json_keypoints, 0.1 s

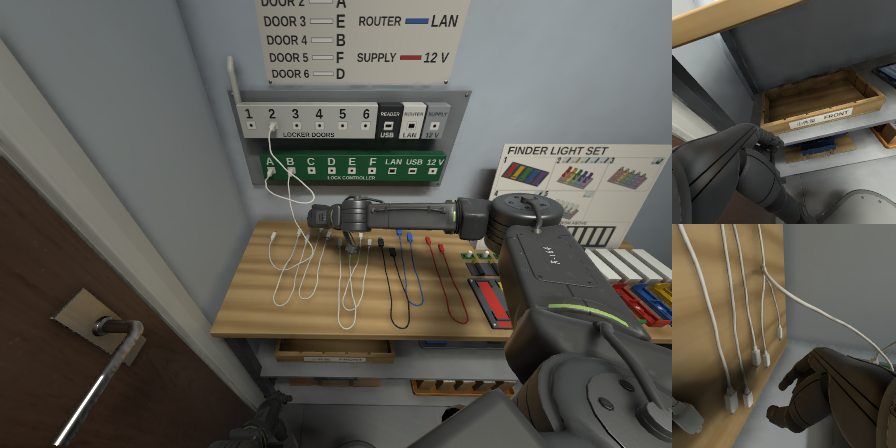R 629 -212 886, 66 -35 -66, 46 89 0, 12, tips 13 22 104, 13 57 105, 5 37 62, -8 33 55, -18 33 50. L 265 16 661, -23 -32 -92, -97 13 20, 81, tips 13 10 103, 18 -89 104, 3 -90 105, -11 -90 102, -24 -88 86. Base. Head -24 40. Camera 129 -36 1326, 70 -31 -64, -41 -91 0
{"right": {"points": [549.3, -170.6, 965.7, 621.6, -226.3, 886.2, 636.5, -197.9, 886.3], "thumb": [12.7, 22.1, 104.3], "index": [12.8, 56.8, 105.3], "middle": [5.3, 36.7, 62.0], "ring": [-8.3, 33.3, 55.3], "little": [-18.2, 32.5, 50.0]}, "left": {"points": [292.7, 54.4, 771.5, 215.8, 22.9, 671.3, 313.4, 9.7, 651.0], "thumb": [12.7, 10.3, 103.3], "index": [17.7, -89.0, 104.3], "middle": [3.3, -89.5, 105.3], "ring": [-10.5, -90.1, 102.1], "little": [-23.7, -87.9, 85.7]}, "base": [0.0, 0.0, 0.000], "head": [-0.420, 0.699]}

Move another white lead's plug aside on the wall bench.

{"right": {"points": [579.5, -134.0, 944.4, 647.1, -188.2, 860.0, 661.9, -160.5, 859.9], "thumb": [13.1, 21.7, 104.3], "index": [12.1, 57.1, 105.2], "middle": [5.2, 36.4, 61.7], "ring": [-8.5, 33.6, 54.8], "little": [-18.1, 32.5, 50.1]}, "left": {"points": [293.1, 54.7, 771.3, 216.0, 23.1, 671.3, 313.6, 9.9, 650.9]}, "base": [0.2, -0.1, 0.000], "head": [-0.419, 0.699]}
